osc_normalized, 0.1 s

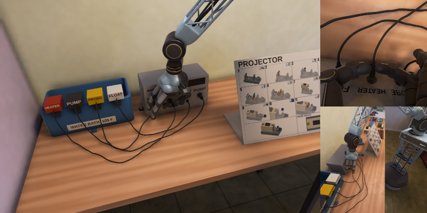R 774 -218 60, 11 -6 -99, 67 75 3, 6, tips 0 -17 157, 30 95 176, 0 12 159, -30 94 177. Camera 403 504 617, 42 -71 -56, -88 -47 -7

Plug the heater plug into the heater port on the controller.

[0.007, -0.007, 0.000, 0.000, 0.000, 0.000, 1.00, 0.000, 0.000, 0.000, 0.000, 0.000, 0.000, 0.000, 0.000, 0.000, 0.000, 0.000, 0.000]
